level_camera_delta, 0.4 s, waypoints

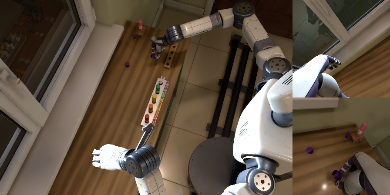R 55 1314 820, -15 91 -39, -42 30 86, 5, tips 15 34 124, 15 63 125, 6 44 66, -10 40 58, -21 40 53. L -97 972 204, 0 100 0, 94 0 -33, 96, tips 15 12 123, 21 -106 124, 4 -106 125, -13 -107 122, -28 -104 102. Base. Camera 2144, 1 92 40, 100 -1 0

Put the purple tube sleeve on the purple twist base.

R510491458472468536495t502519494i503481494m500501497r500500499l500501499 L500500500500500500500 B500500500
